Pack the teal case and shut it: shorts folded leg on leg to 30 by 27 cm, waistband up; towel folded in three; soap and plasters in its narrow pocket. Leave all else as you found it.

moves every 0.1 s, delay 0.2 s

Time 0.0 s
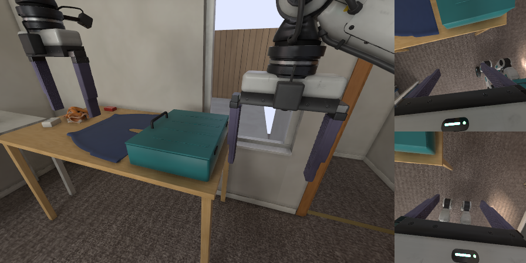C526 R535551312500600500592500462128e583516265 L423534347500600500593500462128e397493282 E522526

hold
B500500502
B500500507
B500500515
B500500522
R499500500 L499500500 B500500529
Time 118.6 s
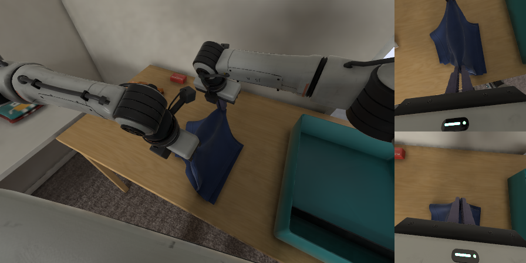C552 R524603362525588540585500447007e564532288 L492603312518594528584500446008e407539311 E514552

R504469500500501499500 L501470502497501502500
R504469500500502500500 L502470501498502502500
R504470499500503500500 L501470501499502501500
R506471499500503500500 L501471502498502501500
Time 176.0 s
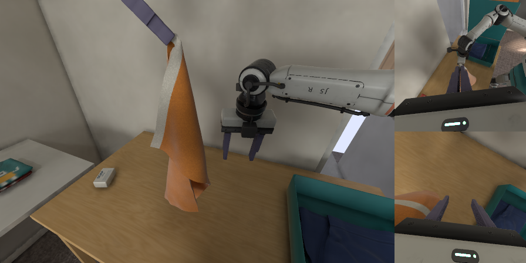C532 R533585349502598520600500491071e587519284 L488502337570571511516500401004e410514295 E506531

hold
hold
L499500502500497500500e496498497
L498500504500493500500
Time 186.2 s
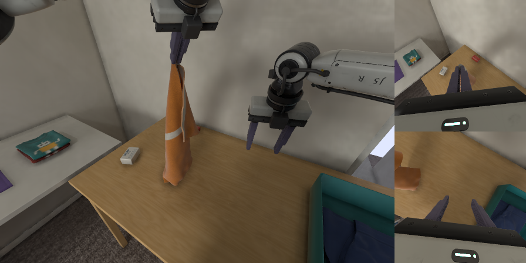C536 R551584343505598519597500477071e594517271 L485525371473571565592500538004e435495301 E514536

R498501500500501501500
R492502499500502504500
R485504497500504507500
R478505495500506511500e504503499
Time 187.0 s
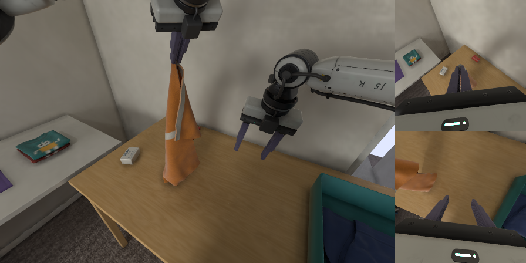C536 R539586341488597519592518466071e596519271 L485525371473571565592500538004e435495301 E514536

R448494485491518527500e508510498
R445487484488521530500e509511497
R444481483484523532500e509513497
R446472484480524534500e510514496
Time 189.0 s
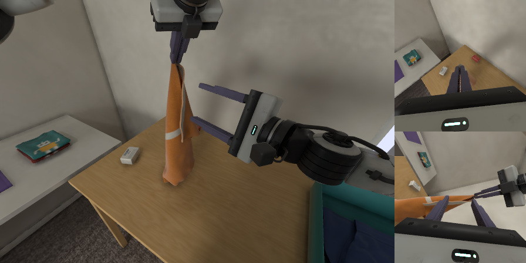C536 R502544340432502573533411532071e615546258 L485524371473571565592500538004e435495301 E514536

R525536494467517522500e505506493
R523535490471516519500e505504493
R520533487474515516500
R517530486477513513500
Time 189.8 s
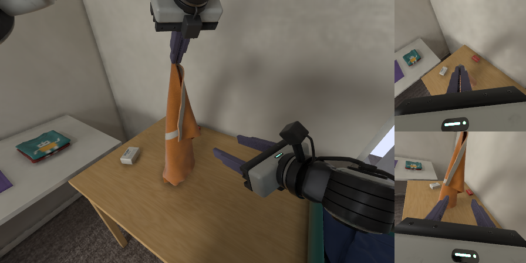C536 R522572332458540582586490549071e620553251 L485524371473571565592500538004e435495301 E514536

R504507495495503502500
hold
hold
R500500501500500500500
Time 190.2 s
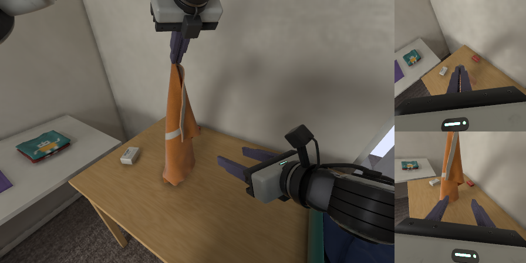C536 R524577329462547580590500543071e620553250 L485524371473571565592500538004e435495301 E514536

R499500501500500500494
R493502502502502501500
R484505503504503501500
R475507506507504502500
R471508510509506503500
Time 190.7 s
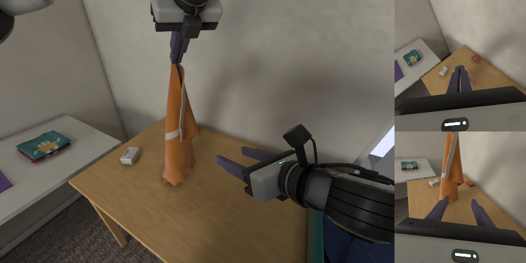C536 R523577329463546581591500542071e619555251 L485524371473571565592500538004e435495301 E514536

R469507513509507504494e464530523
R470506515510507504500e462529519
R471505516510506504494e462527515
R472503516510506503500e462523513
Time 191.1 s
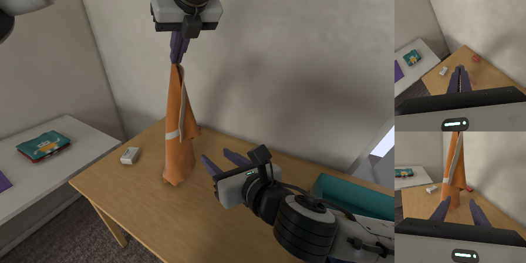C536 R511580334468534588594499534059e606567261 L485524371473571565592500538004e435495301 E514536

R473502518508505502494e464516512
R473502520505503502500e467510511
R480501517503502502494e476505508
R487501512
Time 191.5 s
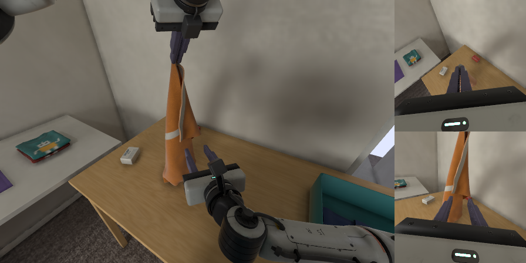C536 R498582341475520595597499526047e589577268 L485524371473571565592500538004e435495301 E514536

R494501507500500500497
R498500503
hold
hold
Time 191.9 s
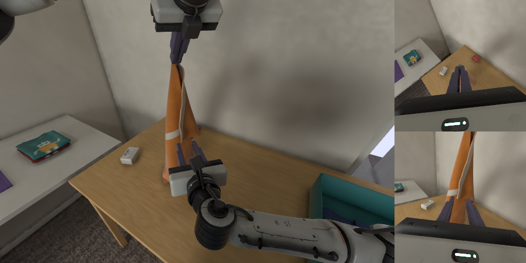C536 R492583347477517596597500523038e581578270 L485525371473571565592500538004e435495301 E514536

hold
hold
R498501505
R496502511
R494502516
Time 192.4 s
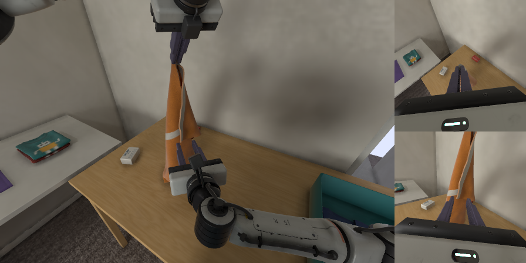C536 R491583348477517596597500524038e581578270 L485525371473571565592500538004e435495301 E514536

R493502519
R493503520
R493503519e491494506
R494503515
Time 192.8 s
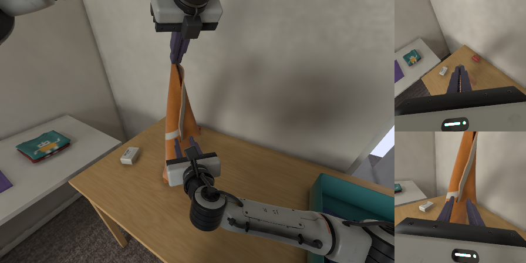C536 R489584355477517596597500524038e578578272 L485525371473571565592500538004e435495301 E514536

R496502510
hold
hold
R500500500
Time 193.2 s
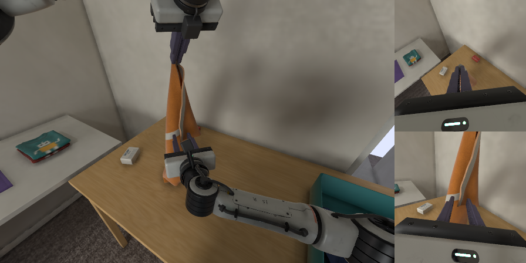C536 R487585361477517596597500523038e574576274 L485525371473571565592500538004e435495301 E514536

R500500500500499500494
hold
hold
R500500500500500500494
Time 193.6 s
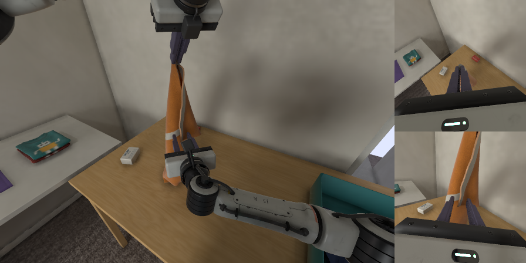C536 R487585361476518595597500524038e574576274 L485525371473571565592500538004e435495301 E514536

R500500500500501500493
hold
hold
hold
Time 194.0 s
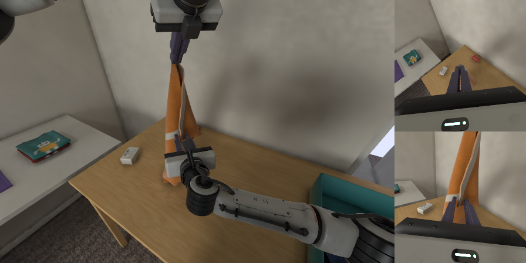C536 R487585361477517596597500524025e574576274 L485525371473571565592500538004e435495301 E514536

R500500500500499500494
hold
R500500500500500500494
hold
hold
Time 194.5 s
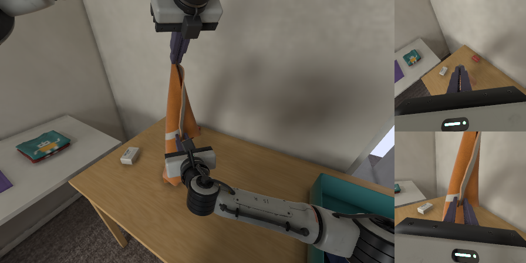C536 R487585361476518595597500525019e574576274 L485525371473571565592500538004e435495301 E514536

hold
R500500500500500500496
hold
R500500500500500500497
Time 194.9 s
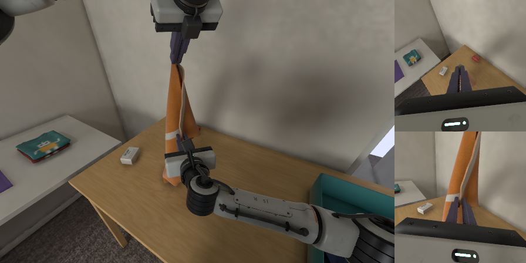C536 R487585361476518596597500524007e574576274 L485525371473571565592500538004e435495301 E514536

hold
hold
hold
R500500500500500500497
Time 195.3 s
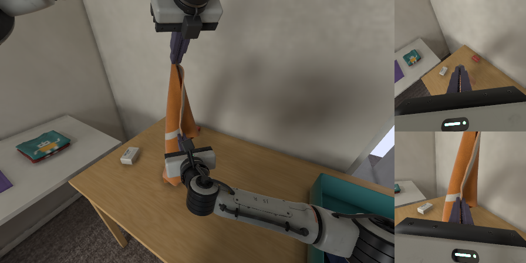C536 R487585361476518596597500524003e574576274 L485525371473571565592500538004e435495301 E514536

hold
hold
R500500500500500500504
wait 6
R504498497500499499500 L501499498500502500500
R509496495499498498500 L501499496500505500500
R511496495499497497500 L502498495500507500500
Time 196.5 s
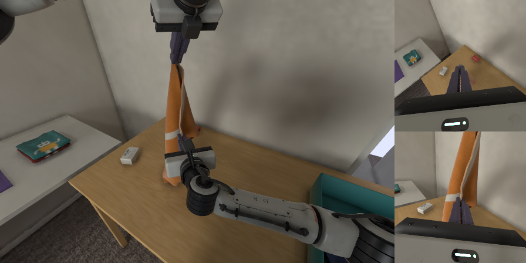C536 R487585361476518596597500524003e574576274 L485525371473571565592500538004e435495301 E514536

R511496494499497497500 L502498496500507500500
R513495493499497498500 L502498496499507500500
R514494493498497498500 L503498495499508500500
R514493493498496497500e520486498 L503498494500509500500
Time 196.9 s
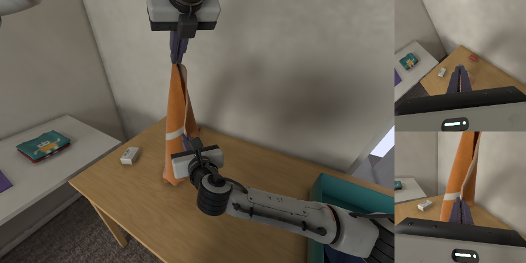C536 R491583359473520594596497528003e581574273 L485524370479571568596500530004e431496301 E514536

R513493493499496496500e521484498 L502499494500510500500
R514493492499496496500 L502499494500510500500
R515493492498496497500 L503498494500510500500
R516491492498496497500 L503497494499510500500e486500496
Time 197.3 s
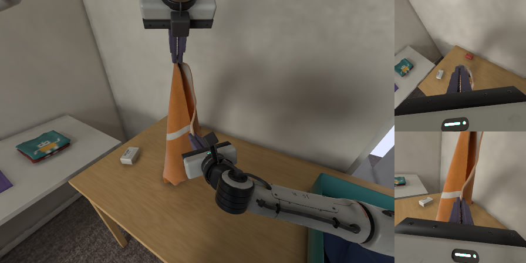C536 R497580356469523592594493533003e590568271 L487523367488571570599500516004e425496300 E514536

R516490491498495496500 L503498494499511500500
R516490491498495496500 L503498493500511500500
R517490492498495496500 L503498493500512500500
R517489491497495496500 L503498492499512500500
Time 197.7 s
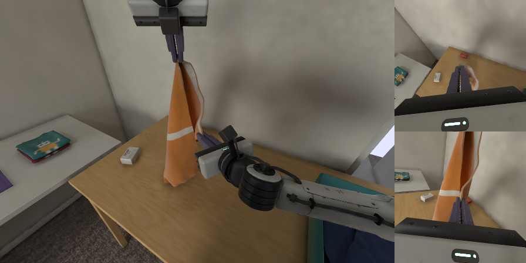C536 R504576352464527589591490540003e599562268 L488522365499571570600500500004e419497299 E514536

R516489490497495496500 L503498492499512500500
R516488491498495495500e519475488 L503498493500512500500
R517488491498495495500e519474486 L503498493500512500500
R517488491497495496500e519474484 L503497492500513500500
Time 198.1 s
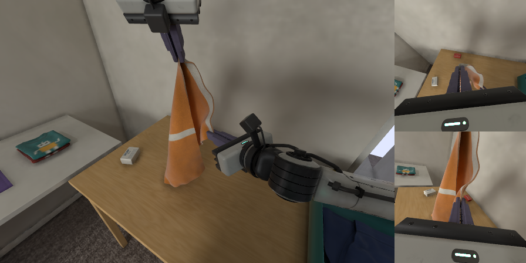C536 R511571347460533585587486547003e609553263 L489521361512572569598500482004e413499298 E514536

R517487491497494496500 L504497492500513500500
R517487491497494495500 L504497492500513500500
R516486490498494495500 L504498492499514500500
R516486490498494495500 L504498492499514499500
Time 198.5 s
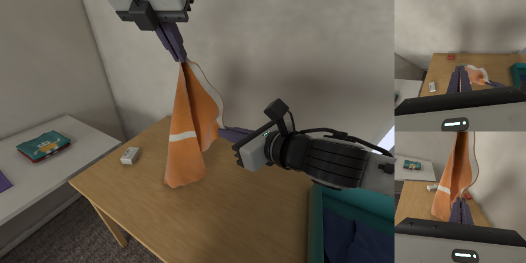C536 R519566343455539581582482554003e617542256 L491520358525571565593501463004e407503297 E514536

R516485491497495495500 L503497492500513499500
R516485492497495495500 L503497491500513500500
R515485491497494495500 L503498491500514501500e493504497
R515484491497494496500 L504497492501514501500
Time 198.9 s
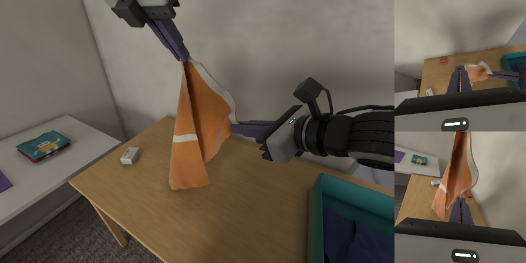C536 R526559339452545575576478562003e622532248 L492519354539572558583500445004e402506297 E514536

R515484491497494496500 L504497492502514501500
R514485491498494495500e504489487 L504498492503514501500
R514485491498494495500e503489488 L504498492503513501500
R514484491497494495500e502492491 L503498491503513501500
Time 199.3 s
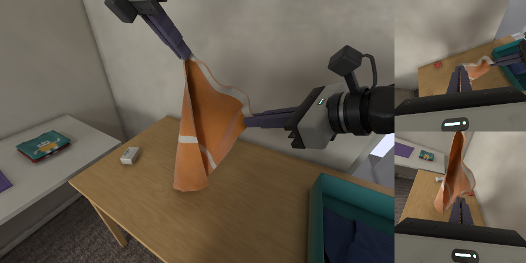C536 R533552335449551569568476569003e625525241 L494518350549572550570502428004e400508296 E514536

R514484492497495495500e502496494 L503497492503513501500
R512483492498495495500 L504497492503513502500
R512484492498494496500 L504498492503513502500
R513484492497494496500 L504498492503513501500
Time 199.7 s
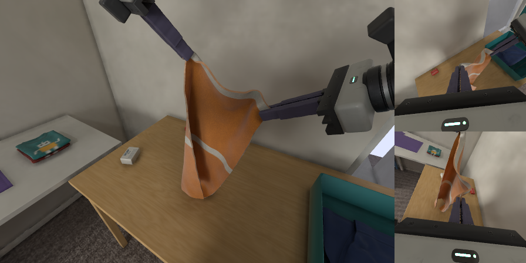C536 R540545331447558562560473575003e626522236 L495517347557570543554507416004e398511296 E514536

R512483493497495496500 L503497492502513501500
R511483493498495495500 L502498493502513501500
R510484493498495495500 L503498493503512501500
R510484493498495496500 L504498493503512501500
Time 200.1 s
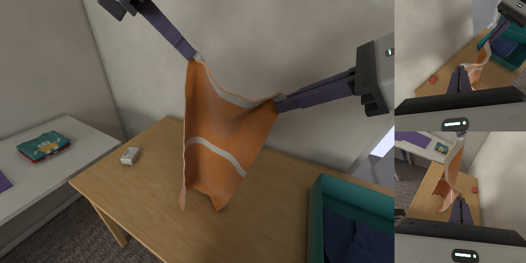C536 R545538327446563555552473581003e626520235 L497516343563570533536512407004e398513297 E514536

R509484493498495496500 L504498492503512502500
R509484494498495496500 L503498493503511502500
R509485494498496496500 L503497493502511501500
R508485495498496497500e495489502 L503498494502510501500
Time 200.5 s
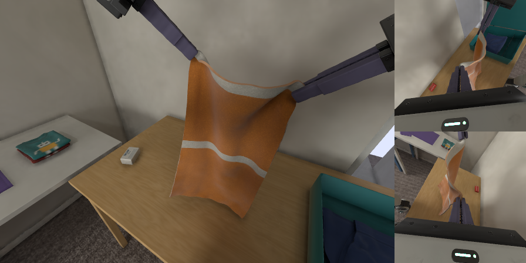C536 R549530324446568549543472586003e625517236 L498515340567570524517517403004e399514298 E514536

R507485495498496497500 L502499494502510501500
R507486495498496496500 L502498494502510501500
R506487495498496496500 L503498494502510501500e504498501
R505487496499496497500 L503498495502509501500
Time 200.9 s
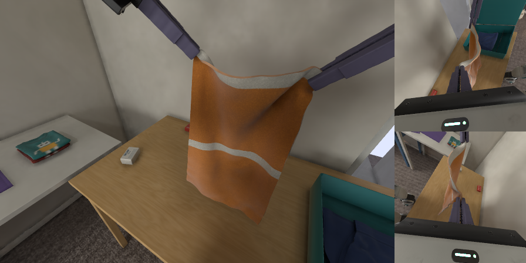C536 R553524322447573544536473589003e623513237 L499514337569570516501520402004e401515300 E514536

R505487496499497497500 L502498495502508501500
R505488496499497497500 L502499495502508501500
R504489497499497498500 L502499495502507500500
R503490497499497498500 L502498496502506500500
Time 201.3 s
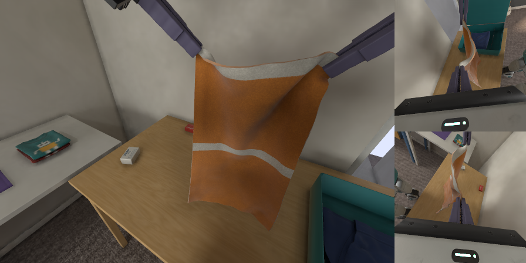C536 R556518320449576539529473592003e620509240 L501513335570571508487523404004e404513301 E514536

R503491497499497498500 L501499496501506501500
R502495498
hold
hold
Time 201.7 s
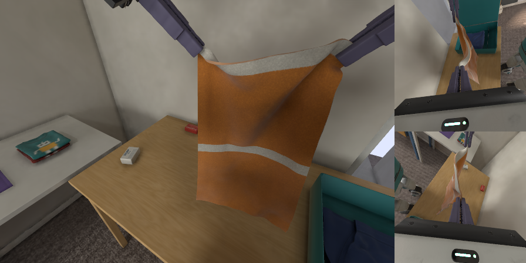C536 R557513318449579535524474593003e618506242 L501513333570572503477526406004e406514302 E514536

hold
E498499
E484492
E461481
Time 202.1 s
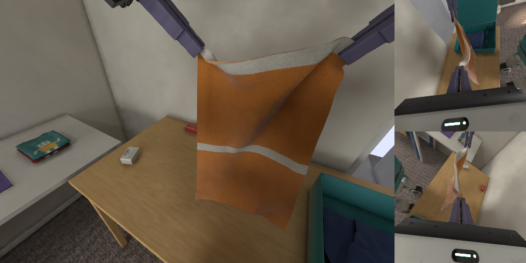C536 R558513318449579535524474594003e618506242 L501513332570572502476525406004e406514302 E514536

E445473
E447474
hold
hold
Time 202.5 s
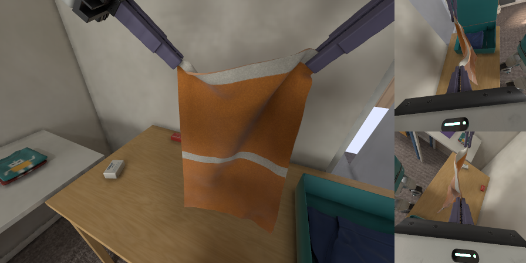C532 R545514324445579528512474596003e615508256 L488514331569572511489525404004e397515289 E507532

hold
hold
hold
hold
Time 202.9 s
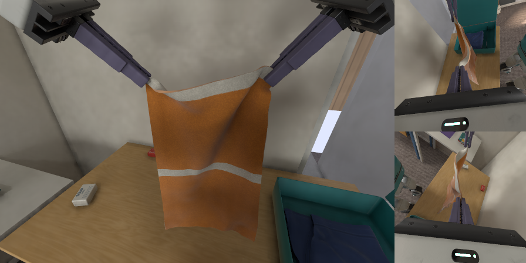C529 R534516329442579522500474597003e611509269 L476516329567572519500525403004e390516276 E500529

hold
hold
hold
hold
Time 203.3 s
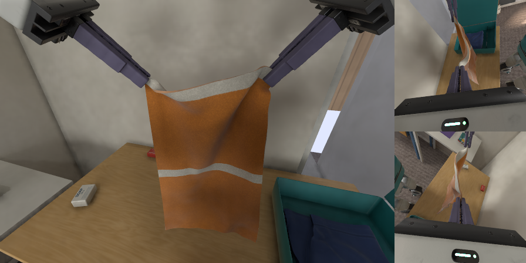C529 R534516329442579522500474597003e611509269 L475516329567572519500525403004e390516276 E500529

hold
hold
R502497500500500499500 L500497500501501500500
R503494501501501498500 L500494501502501500500
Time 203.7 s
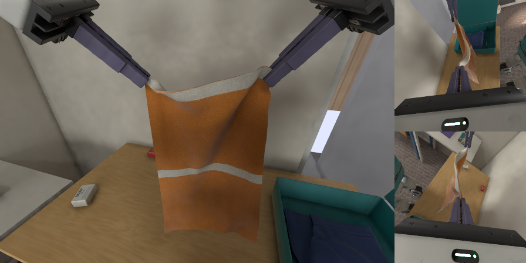C529 R534516329442579522500474597003e611509269 L475516329567572519500525403004e390516276 E500529

R504491501502501497500 L500491501502500499500
R506490500503501496500 L500490500503500499500
R506490500503501496500 L500490500
R507490501503501496500 L501490500503500500500
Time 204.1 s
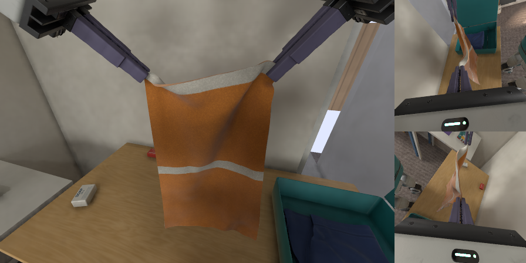C529 R535513329445580524501472596003e609507269 L476513329568571521500528404004e391516276 E500529

R507490501502501497500e497490496 L501490501503500499500
R506490501502501497500 L500490501503501499500
R506490501503501496500 L499489501503501499500
R506490501503501496500 L500489501503500499500
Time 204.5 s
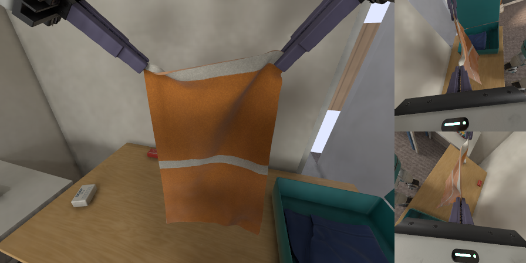C529 R538508329450582528501468595003e608504268 L476509329568569523500532405004e391514276 E500529

R507489501503501496500 L501490500
R507490500503502497500 L500491500502500500500
R505493500502501498500 L500493501502500500500
R503495501501500498500 L499495501502500499500
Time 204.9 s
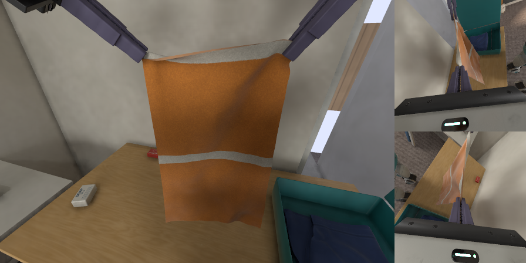C529 R541504330456584532500464593003e606500267 L476504330569568525500535406004e392513276 E500529

R501497501501500499500 L499497501
hold
hold
hold
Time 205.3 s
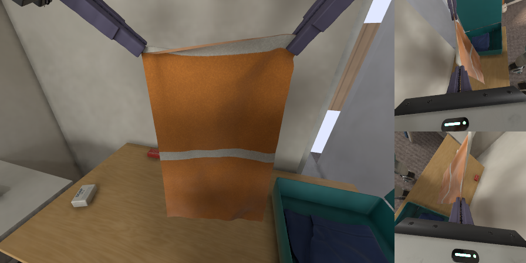C529 R542502330458584534500463593003e605499266 L476502330570566527500537407004e393512275 E500529

hold
hold
hold
hold
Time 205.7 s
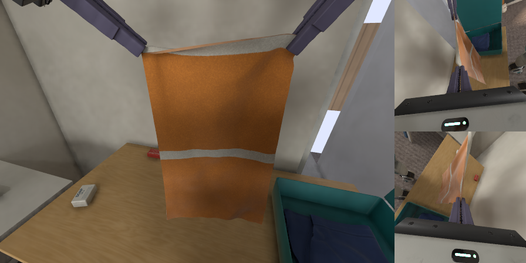C529 R542502330458584534500462593003e605499266 L476502330570566527500537407004e393512276 E500529

hold
hold
hold
hold
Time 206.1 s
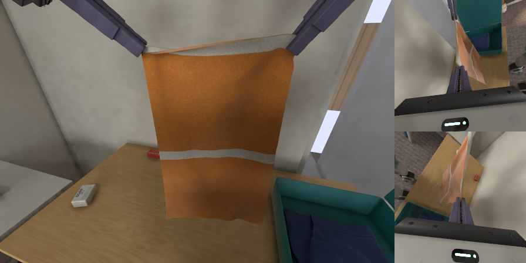C529 R542502330458584534500462593003e605499266 L476502330570566527500537407004e392512276 E500529

hold
hold
hold
hold
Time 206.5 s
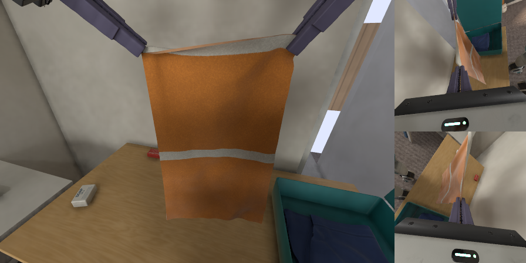C529 R542502330458584534500462593003e605499266 L476502330570566527500537407004e392512276 E500529

hold
hold
B500500495
B500500485
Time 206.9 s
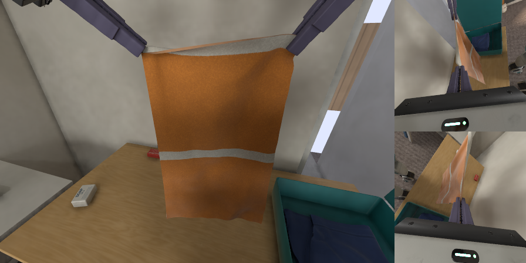C529 R542502330458584534500462593003e605499266 L476502330570566527500537407004e392512276 E500529

B500500472
R503500500 L502500500 B500500459
B500500448
R502499499500501500500 B500500440
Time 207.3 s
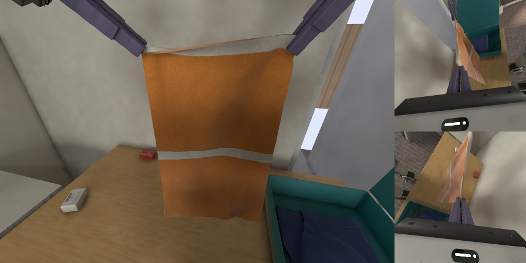C529 R542502330458584534500462593003e604499268 L476502330570566527500537407004e392512274 E500529

R501499499 B500500433
B500500429
B500500427
L500500500 B500500428
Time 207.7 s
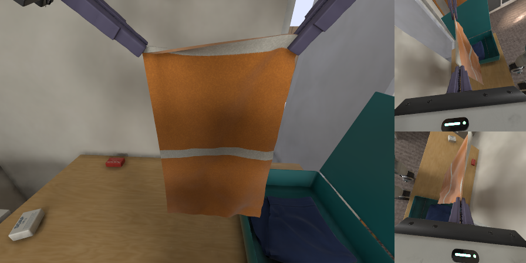C529 R542502330458584534501462593003e604499269 L476502330570566527500537407004e391512273 E500529

B500500431
B500500437
B500500445
B500500456
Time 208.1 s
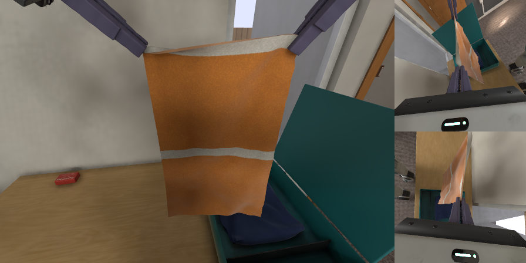C529 R543502330458584534501462593003e604499269 L476502330570567527500537407004e391512273 E500529

R499500500 B500500468
B500500480
L498500499
R499500500
